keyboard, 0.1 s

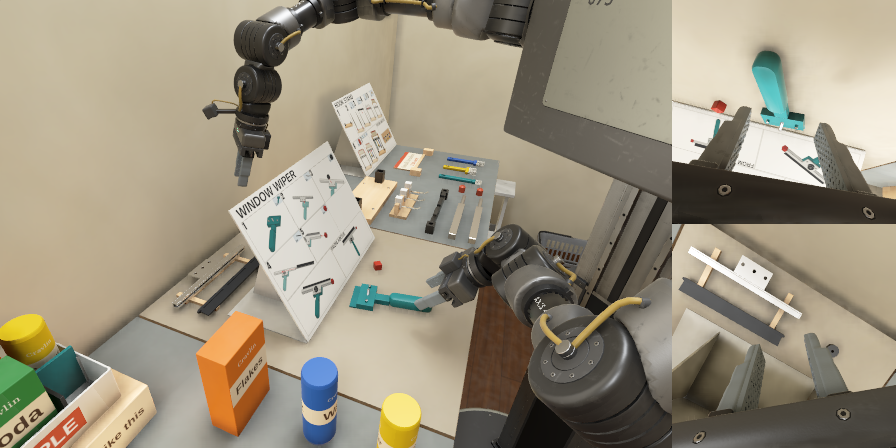R -209 361 819, -26 97 -1, -35 -8 93, 38. L 199 520 611, -52 76 39, -50 10 -86, 60. Base. Camera 594, 1 51 86, 100 -2 0

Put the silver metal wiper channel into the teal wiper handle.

R> a6 f14 s6 q4 L> a2 f2 w9 k2 l1
